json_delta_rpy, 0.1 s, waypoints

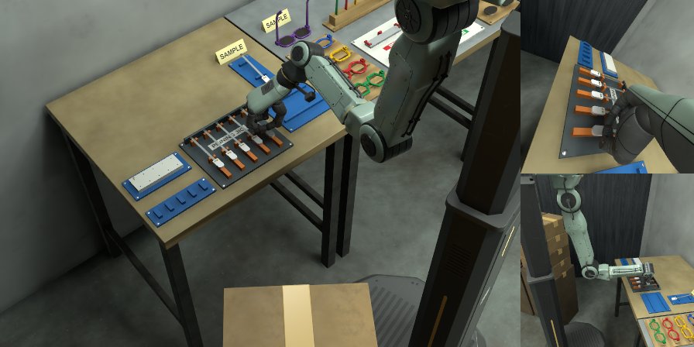R 537 -68 23, 0 0 -100, 69 72 0, 0, tips 22 47 128, 25 62 130, 8 53 78, -14 51 70. Base. Camera -288 944 1324, 43 -50 -75, -80 -60 -5

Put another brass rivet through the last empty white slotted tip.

{"arm": {"position": {"x": 0.2, "y": -0.3, "z": -3.2}, "thumb": {"thumb_x": 0.5, "thumb_y": 2.6, "thumb_z": -1.4}, "index": {"index_x": 0.1, "index_y": -3.1, "index_z": -1.7}, "middle": {"middle_x": 0.0, "middle_y": 0.0, "middle_z": -0.1}, "ring": {"ring_x": 0.0, "ring_y": 0.0, "ring_z": -0.1}}}
